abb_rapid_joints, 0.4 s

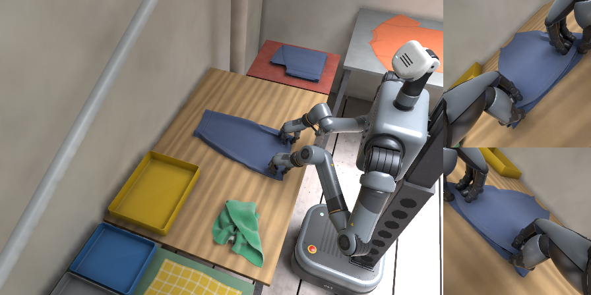R joints -6 22 -44 133 -10 -80 33, 416 -66 19, 6 1 -100, 97 25 6, 16, tips 17 31 125, 25 64 126, 6 63 125, -14 61 121. L joints -5 39 -45 139 -8 -79 50, 403 113 19, 6 0 -100, -99 12 -6, 18, tips 17 -28 124, 25 -63 126, 6 -62 125, -14 -58 121. Torso joints 611. Base. Camera 263 1069 1234, 26 -60 -75, -92 -40 0
T_ROB_R: MoveAbsJ [-5.9,21.7,-43.8,133.3,-10.1,-79.9,32.5], vmax, fine, tool0;
T_ROB_R: g_MoveTo 16.1;
T_ROB_R: Set_thumb [16.9,30.9,124.6];
T_ROB_R: Set_index [25.0,63.6,125.7];
T_ROB_R: Set_middle [5.6,63.5,124.9];
T_ROB_R: Set_ring [-13.9,61.3,120.8];
T_ROB_L: MoveAbsJ [-5.2,38.5,-45.0,139.1,-8.0,-79.3,49.7], vmax, fine, tool0;
T_ROB_L: g_MoveTo 17.7;
T_ROB_L: Set_thumb [16.5,-28.3,123.9];
T_ROB_L: Set_index [24.9,-62.6,125.6];
T_ROB_L: Set_middle [5.6,-62.4,124.8];
T_ROB_L: Set_ring [-13.5,-57.8,121.0];
Set_torso [610.9];
Set_base [0.0,0.0,0.0];

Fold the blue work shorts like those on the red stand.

T_ROB_R: MoveAbsJ [-5.1,21.3,-43.5,132.3,-9.5,-80.2,32.4], vmax, fine, tool0;
T_ROB_R: g_MoveTo 6.1;
T_ROB_R: Set_thumb [16.9,34.3,123.4];
T_ROB_R: Set_index [24.9,58.9,124.7];
T_ROB_R: Set_middle [5.6,54.6,124.2];
T_ROB_R: Set_ring [-13.6,53.2,120.9];
T_ROB_L: MoveAbsJ [-4.5,38.2,-44.8,138.2,-7.0,-79.7,49.4], vmax, fine, tool0;
T_ROB_L: g_MoveTo 4.2;
T_ROB_L: Set_thumb [16.8,-34.7,123.8];
T_ROB_L: Set_index [24.6,-58.2,124.9];
T_ROB_L: Set_middle [5.6,-54.2,124.8];
T_ROB_L: Set_ring [-12.7,-48.9,121.1];
